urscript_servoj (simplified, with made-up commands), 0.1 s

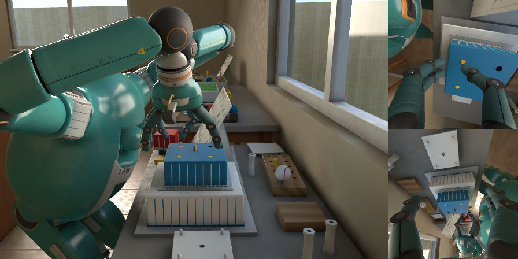R joints 104 105 -49 107 134 -96 -152, 412 -306 272, -7 42 -91, -98 -18 0, 126, tips 0 -72 145, 12 71 147, -12 71 147. L joints 147 42 -81 116 -55 78 123, 303 -46 213, -12 -5 -99, 93 35 -14, 30, tips 0 24 145, 12 -23 147, -12 -23 147. Torso joints 340. Base. Camera 623 -939 474, -27 93 -26, 96 28 -2
right: servoj([1.8200, 1.8400, -0.8631, 1.8622, 2.3406, -1.6773, -2.6594])
right: rq_move(0)
right: set_thumb([0.000, -0.072, 0.145])
right: set_index([0.012, 0.071, 0.147])
right: set_middle([-0.012, 0.071, 0.147])
left: servoj([2.5648, 0.7398, -1.4103, 2.0175, -0.9563, 1.3608, 2.1400])
left: rq_move(195)
left: set_thumb([0.000, 0.024, 0.145])
left: set_index([0.012, -0.023, 0.147])
left: set_middle([-0.012, -0.023, 0.147])
set_torso([0.340])
set_base([0.000, 0.000, 0.0000])

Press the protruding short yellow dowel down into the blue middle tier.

right: servoj([1.8203, 1.8394, -0.8627, 1.8624, 2.3402, -1.6773, -2.6583])
right: set_thumb([0.000, -0.072, 0.146])
left: servoj([2.5663, 0.7229, -1.4219, 2.0387, -0.9784, 1.3407, 2.1712])
set_base([0.000, 0.000, 0.0001])
